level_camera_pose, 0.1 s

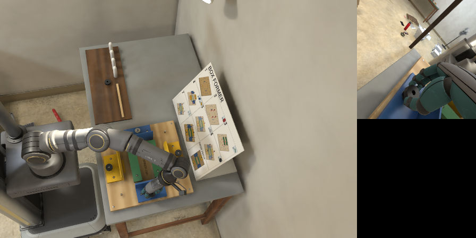R 17 1321 369, 0 100 0, -95 0 -30, 20, tips 13 24 104, 22 55 105, 5 57 105. Base. Camera 1375, 8 88 47, 100 -9 0
R504830342500600500405500470020t500500500i500500500m500500500 B500500500

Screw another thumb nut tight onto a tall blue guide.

R504830342500600500405500470005t501513496i498493498m500492497
